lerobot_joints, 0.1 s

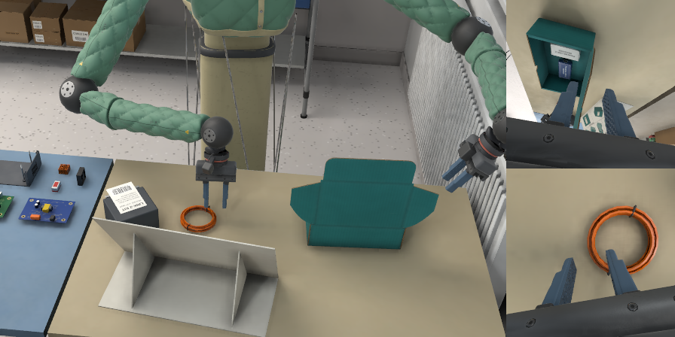R joints 31 34 -55 111 26 -90 62, 694 -112 902, 34 -3 -94, -10 -100 0, 40. L joints 57 53 -51 74 98 -92 -80, 863 469 1108, -8 -50 -87, 99 -10 -3, 34. Torso joints 886. Base. Camera 2065 -174 2147, -77 9 -63, 9 100 4
{"right_j1.pos": 31.2, "right_j2.pos": 33.6, "right_j3.pos": -55.5, "right_j4.pos": 111.0, "right_j5.pos": 26.5, "right_j6.pos": -89.9, "right_j7.pos": 62.3, "right_grip.pos": 37, "left_j1.pos": 57.0, "left_j2.pos": 52.8, "left_j3.pos": -51.2, "left_j4.pos": 74.3, "left_j5.pos": 98.1, "left_j6.pos": -91.7, "left_j7.pos": -80.0, "left_grip.pos": 31, "t1.pos": 885.7, "forward.pos": 0.0, "left.pos": 0.0, "turn_left.pos": 0.0}

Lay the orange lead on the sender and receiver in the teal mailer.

{"right_j1.pos": 31.1, "right_j2.pos": 33.6, "right_j3.pos": -55.5, "right_j4.pos": 110.8, "right_j5.pos": 26.3, "right_j6.pos": -89.6, "right_j7.pos": 62.3, "right_grip.pos": 37, "left_j1.pos": 57.0, "left_j2.pos": 52.8, "left_j3.pos": -51.2, "left_j4.pos": 74.2, "left_j5.pos": 98.1, "left_j6.pos": -91.7, "left_j7.pos": -80.1, "left_grip.pos": 31, "t1.pos": 886.2, "forward.pos": 0.0, "left.pos": 0.0, "turn_left.pos": 0.0}
